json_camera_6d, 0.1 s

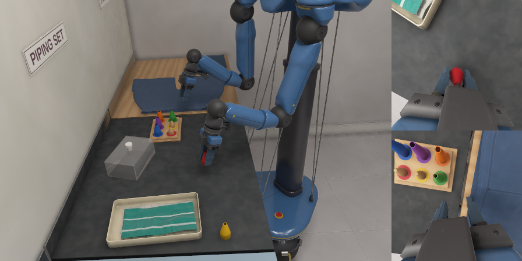R -63 -177 1751, -24 85 46, -33 -52 79, 46. L 40 118 1342, -17 89 42, -44 -45 78, 33. Base. Camera 1692, -6 -85 -53
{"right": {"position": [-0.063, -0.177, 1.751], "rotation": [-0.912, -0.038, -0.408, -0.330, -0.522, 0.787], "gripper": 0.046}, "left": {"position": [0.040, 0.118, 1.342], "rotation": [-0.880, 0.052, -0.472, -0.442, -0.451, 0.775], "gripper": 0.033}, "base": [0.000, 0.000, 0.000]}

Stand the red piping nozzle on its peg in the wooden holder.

{"right": {"position": [-0.063, -0.177, 1.751], "rotation": [-0.912, -0.038, -0.408, -0.330, -0.521, 0.787], "gripper": 0.046}, "left": {"position": [0.016, 0.092, 1.380], "rotation": [-0.917, 0.009, -0.399, -0.355, -0.476, 0.805], "gripper": 0.027}, "base": [0.000, 0.000, 0.000]}
